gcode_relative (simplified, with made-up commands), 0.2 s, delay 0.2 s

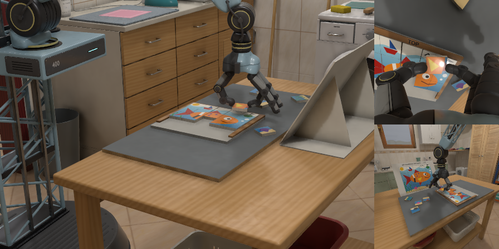R 731 139 58, 0 0 -100, 99 17 0, 39, tips 0 -33 158, 30 114 166, 0 30 160, -30 114 165. Camera 1407 -1544 667, -43 83 -35, 89 45 -3

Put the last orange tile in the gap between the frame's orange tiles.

G91 G1 X-16.4 Y-20.0 Z0.5 A0.2 B0.4 C-22.8 S24.4
